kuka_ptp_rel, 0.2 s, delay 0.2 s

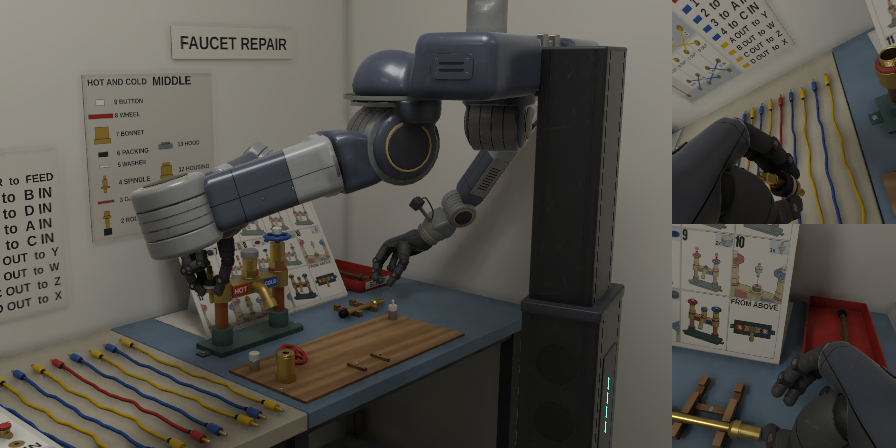R joints 84 92 -146 84 46 19 85, 422 -437 880, 18 49 -85, 94 -35 0, 25, tips 15 26 124, 24 67 125, 6 66 125, -10 40 66, -22 39 60. L joints 52 75 -97 122 38 -84 79, 443 162 1006, 0 0 -100, -99 -12 0, 11, tips 15 -31 124, 24 -58 125, 6 -57 125, -10 -43 55, -22 -41 51. Torso joints 650. Base. Camera -394 1158 1380, 50 -84 -20, -86 -51 0

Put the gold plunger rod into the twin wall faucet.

R: PTP_REL {A1 0.38, A2 -0.68, A3 0.45, A4 -0.31, A5 -1.58, A6 0.06, A7 0.39}
R: GRIP(25.6)
L: PTP_REL {A1 0.04, A2 -0.15, A3 -0.29, A4 -0.02, A5 -0.30, A6 0.12, A7 0.10}
L: GRIP(0.0)
SET_torso({t1 1.5})
